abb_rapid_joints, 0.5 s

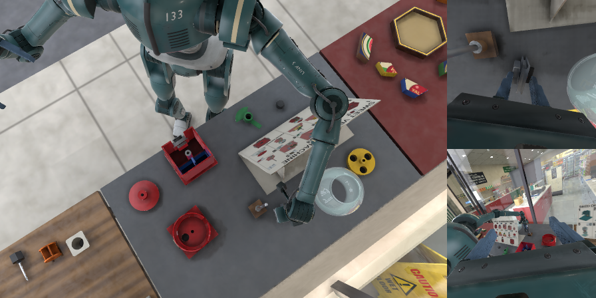R joints 37 43 13 114 -58 82 -21, 390 -219 538, 20 98 -7, 98 -21 -8, 110. L joints 66 62 -89 64 -92 67 -148, 471 508 64, -2 2 -100, -50 87 2, 35. Torso joints 503. Base. Camera 567 305 1145, -23 -6 -97, -26 97 0
T_ROB_R: MoveAbsJ [37.0,43.3,13.2,113.5,-57.8,81.5,-20.5], vmax, fine, tool0;
T_ROB_R: g_MoveTo 110.0;
T_ROB_L: MoveAbsJ [65.8,62.1,-89.2,63.8,-92.0,67.5,-148.0], vmax, fine, tool0;
T_ROB_L: g_MoveTo 34.6;
Set_torso [502.7];
Set_base [0.0,0.0,0.0];

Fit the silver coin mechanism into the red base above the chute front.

T_ROB_L: MoveAbsJ [65.9,62.2,-89.2,63.9,-92.0,67.6,-148.0], vmax, fine, tool0;
T_ROB_L: g_MoveTo 0.0;
Set_base [0.0,-0.2,0.0];
